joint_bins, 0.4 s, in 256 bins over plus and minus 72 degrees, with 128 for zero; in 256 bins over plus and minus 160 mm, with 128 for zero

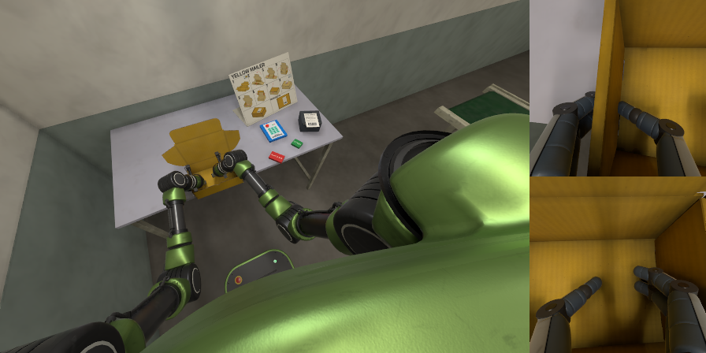R joints -16 13 85 31 -68 90, 622 -38 22, 45 -6 -89, 2 -100 8, 43, tips 0 -31 145, 12 30 146, -12 30 146. L joints -8 9 91 28 -78 86, 603 125 21, 40 16 -90, -2 -98 -19, 2, tips 0 6 138, 12 -13 145, -12 -12 144. Torso joints 612. Base. Camera 86 -29 821, 46 -21 -87, -42 -91 0

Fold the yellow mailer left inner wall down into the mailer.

128 128 129 128 127 129 89 128 128 128 128 128 128 128 128 128 128 129 132 127 124 131 0 128 128 128 128 128 128 128 128 128 128 128 128 128
